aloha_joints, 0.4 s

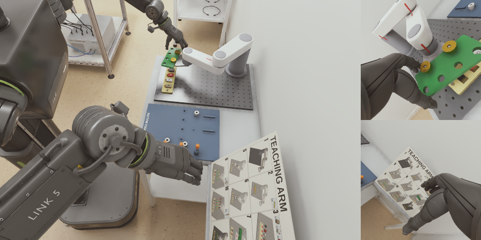R joints 146 79 -127 129 80 -73 50, 443 -301 355, 0 0 -100, 100 0 0, 81, tips 13 -10 103, 18 89 104, 3 90 105, -11 90 102, -24 88 86. L joints 95 82 -123 100 88 -25 -3, 481 412 103, 0 0 -100, -94 35 0, 72, tips 12 3 105, 20 -82 106, 5 -81 105, -8 -34 56, -18 -33 50. Torso joints 766. Base. Camera 439 -487 807, 5 57 -82, 100 -5 2
[1.665, 1.431, -2.148, 1.740, 1.531, -0.443, -0.059, 0.89, 0.012, 0.003, 0.105, 0.020, -0.082, 0.106, 0.005, -0.081, 0.105, -0.008, -0.034, 0.056, -0.018, -0.033, 0.050, 2.542, 1.386, -2.219, 2.251, 1.401, -1.276, 0.873, 1.00, 0.013, -0.010, 0.103, 0.018, 0.089, 0.104, 0.003, 0.090, 0.105, -0.011, 0.090, 0.102, -0.024, 0.088, 0.086, 0.766, 0.000, 0.000, 0.000]

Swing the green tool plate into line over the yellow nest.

[1.665, 1.431, -2.147, 1.739, 1.533, -0.444, -0.061, 0.86, 0.012, 0.001, 0.105, 0.020, -0.080, 0.106, 0.005, -0.078, 0.105, -0.008, -0.034, 0.056, -0.018, -0.033, 0.051, 2.542, 1.387, -2.219, 2.250, 1.401, -1.276, 0.872, 1.00, 0.013, -0.010, 0.103, 0.018, 0.089, 0.104, 0.003, 0.090, 0.105, -0.011, 0.090, 0.102, -0.024, 0.088, 0.086, 0.766, 0.000, 0.000, 0.000]
